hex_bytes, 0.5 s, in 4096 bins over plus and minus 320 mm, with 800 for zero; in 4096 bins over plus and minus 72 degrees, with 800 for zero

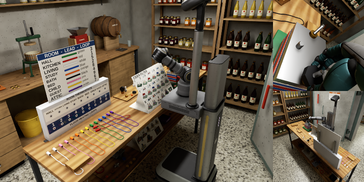R 306 660 1778, 0 100 2, 87 0 50, 26, tips 6 18 104, 21 57 105, 5 57 105. Base. Camera 823, -2 44 90, 100 4 0

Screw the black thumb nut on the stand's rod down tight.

7F88027FF7F3806B7BEBD8008008007F87F87FE800800800800800800
